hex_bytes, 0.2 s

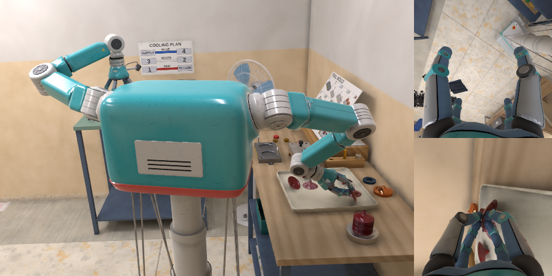R 507 737 1270, 87 47 -11, -31 72 62, 8, tips 0 -10 123, 10 0 123, 0 12 124, -12 0 123. L -370 398 1515, 0 100 0, 98 0 -21, 126, tips 0 73 123, 73 0 123, 0 -73 123, -73 0 123. Base. Camera 796, -2 37 93, 100 5 0

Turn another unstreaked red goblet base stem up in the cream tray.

8188227EE749871806EE18007FA8048058008048008078047F8800804800800800800800800000800800800800800800800800800800800800800800800
